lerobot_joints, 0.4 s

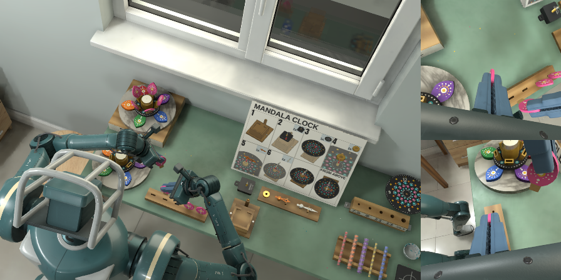R joints 25 45 -32 120 -95 75 -42, 373 -95 124, 1 72 -70, 100 0 0, 3. L joints 58 19 -63 108 -129 86 37, 456 -37 155, 32 -38 -87, -63 -77 10, 3. Torso joints 363. Base. Camera -296 -405 1759, 48 13 -87, 36 -93 7
{"right_j1.pos": 25.1, "right_j2.pos": 44.6, "right_j3.pos": -32.2, "right_j4.pos": 119.9, "right_j5.pos": -95.1, "right_j6.pos": 75.3, "right_j7.pos": -42.2, "right_grip.pos": 3, "left_j1.pos": 58.1, "left_j2.pos": 18.6, "left_j3.pos": -62.6, "left_j4.pos": 108.4, "left_j5.pos": -129.0, "left_j6.pos": 85.9, "left_j7.pos": 37.5, "left_grip.pos": 3, "t1.pos": 363.0, "forward.pos": 0.0, "left.pos": 0.0, "turn_left.pos": 0.0}

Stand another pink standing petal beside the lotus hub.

{"right_j1.pos": 36.7, "right_j2.pos": 31.7, "right_j3.pos": -40.2, "right_j4.pos": 120.4, "right_j5.pos": -103.2, "right_j6.pos": 79.4, "right_j7.pos": -26.6, "right_grip.pos": 0, "left_j1.pos": 52.1, "left_j2.pos": 28.9, "left_j3.pos": -55.3, "left_j4.pos": 114.8, "left_j5.pos": -130.9, "left_j6.pos": 85.9, "left_j7.pos": 47.8, "left_grip.pos": 0, "t1.pos": 362.7, "forward.pos": 0.0, "left.pos": 0.0, "turn_left.pos": 0.0}
